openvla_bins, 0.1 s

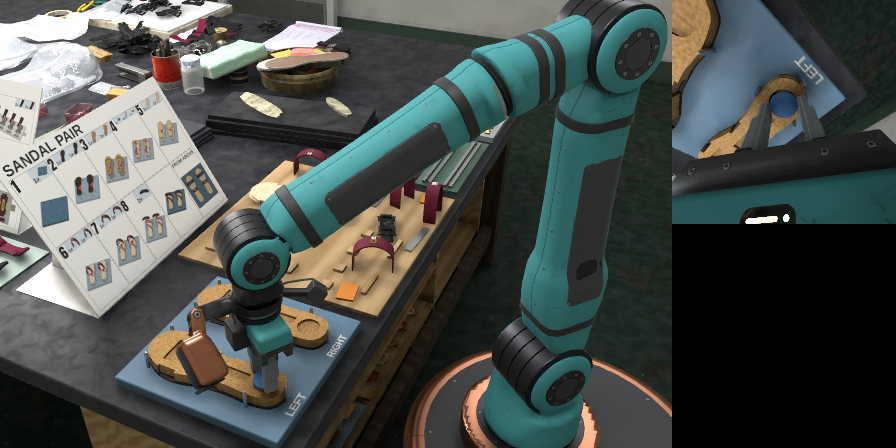R -104 218 1021, 1 83 56, 50 48 -72, 34. Camera 805, -1 -83 -55

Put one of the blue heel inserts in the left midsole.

128 128 129 128 128 128 68
